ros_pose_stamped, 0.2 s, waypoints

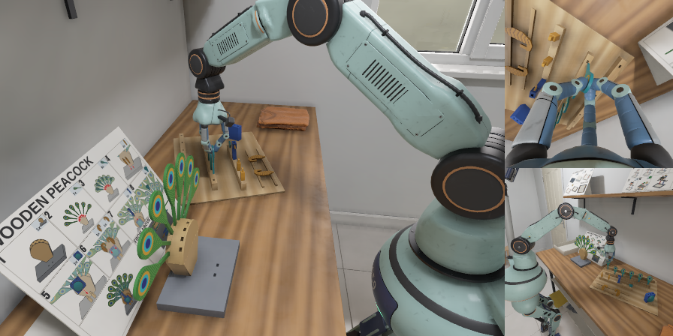R 508 -341 154, 1 -1 -100, 94 33 1, 0, tips 0 -10 146, 5 4 146, -4 5 146. Base. Camera 301 469 595, 9 -85 -52, -99 -11 2
pose: {position: {x: 0.5077, y: -0.3414, z: 0.1541}, orientation: {x: 0.579, y: 0.815, z: -0.002, w: 0.007}}
gripper: {position: 0.0000}
thumb: {thumb_x: 0.0000, thumb_y: -0.0102, thumb_z: 0.1463}
index: {index_x: 0.0054, index_y: 0.0043, index_z: 0.1460}
middle: {middle_x: -0.0044, middle_y: 0.0046, middle_z: 0.1456}
base: {forward: 0.0000, left: 0.0000, turn_left: 0.000}

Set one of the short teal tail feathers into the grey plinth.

pose: {position: {x: 0.4881, y: -0.3071, z: 0.1703}, orientation: {x: 0.572, y: 0.820, z: 0.000, w: -0.004}}
gripper: {position: 0.0353}
thumb: {thumb_x: 0.0000, thumb_y: 0.0181, thumb_z: 0.1268}
index: {index_x: -0.0247, index_y: -0.0145, index_z: 0.1162}
middle: {middle_x: 0.0266, middle_y: -0.0154, middle_z: 0.1164}
base: {forward: 0.0000, left: -0.0003, turn_left: 0.000}
